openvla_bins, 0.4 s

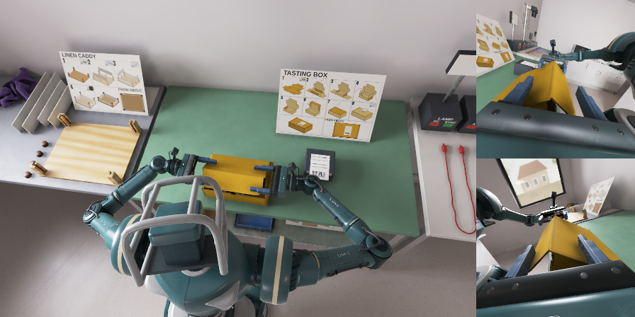R 65 75 1173, -98 -11 18, 19 -83 53, 84. L -104 52 1186, 98 13 -17, -20 83 -53, 84. Base. Camera 1220, -9 -50 -86

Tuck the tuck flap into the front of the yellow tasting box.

128 134 118 129 129 130 195 128 135 131 128 128 128 195 128 128 128
